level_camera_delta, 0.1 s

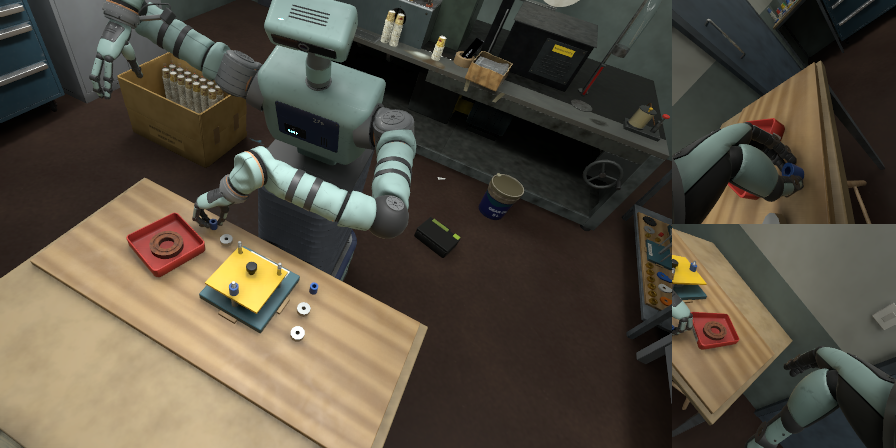R -379 476 757, 0 100 0, -36 0 -93, 81, tips 13 -10 103, 18 89 104, 3 90 105. L -178 705 597, 1 100 0, 99 0 16, 13, tips 13 -26 105, 20 -51 105, 5 -52 105. Base. Camera 740, 12 74 66, 99 -16 0

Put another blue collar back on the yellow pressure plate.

R500500500500500500500 L500496499500499500487t501490497i499503499m500503499 B500500500
